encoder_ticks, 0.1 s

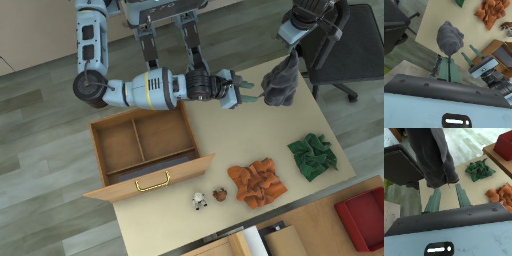R joints 109 22 -80 98 90 -41 -8, 523 111 1026, 15 83 -53, 98 -18 0, 37. L joints 156 34 -100 84 120 -105 71, 499 204 1199, 0 1 -100, 34 -94 -1, 2. Torso joints 404. Base. Camera 902 -242 2017, -31 13 -94, 35 94 1
3285,2296,1143,3157,3071,1585,1959,37,3818,2437,905,3009,3416,852,2856,2,404,0,0,2048

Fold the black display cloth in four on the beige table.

3278,2282,1139,3145,3061,1590,1960,37,3818,2437,904,3009,3416,852,2856,0,404,0,0,2048
